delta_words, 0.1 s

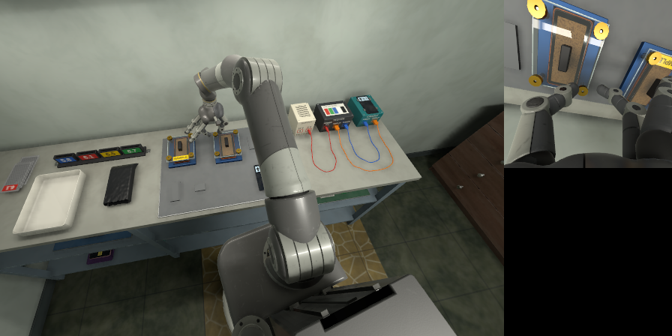R -191 785 720, -5 100 -3, -92 -6 -38, 32, tips 0 -29 176, 30 123 158, 0 26 178, -30 125 157. Camera 895, 0 84 54, 100 0 0

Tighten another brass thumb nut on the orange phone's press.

R left 4 down 10 away 22 ccw 5 close 1t500499500i500502498m500500500r500499501
